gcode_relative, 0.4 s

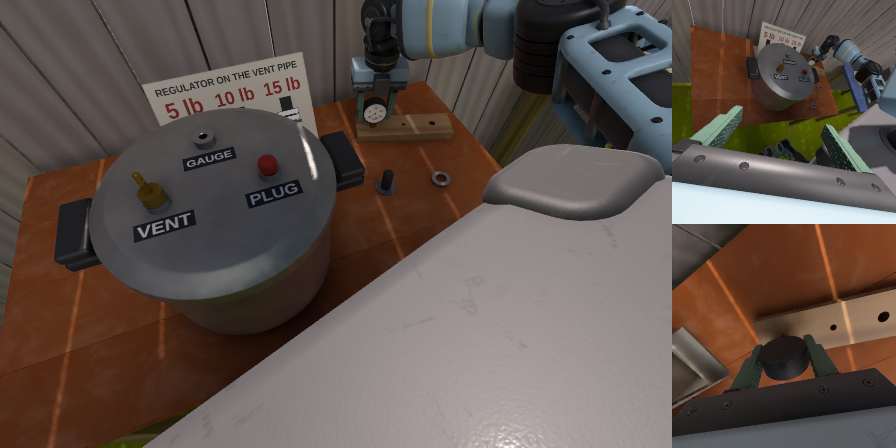R 625 -475 58, 0 1 -100, -54 -84 -1, 55. L 273 239 478, 44 -62 -65, -59 -75 31, 110. Base. Head -36 57. Camera 183 -41 540, 44 -32 -84, -59 -81 0

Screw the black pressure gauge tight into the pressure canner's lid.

T1 G91 G1 X-3.2 Y18.3 Z56.4 A-0.1 B-0.1 C1.0 S44.7
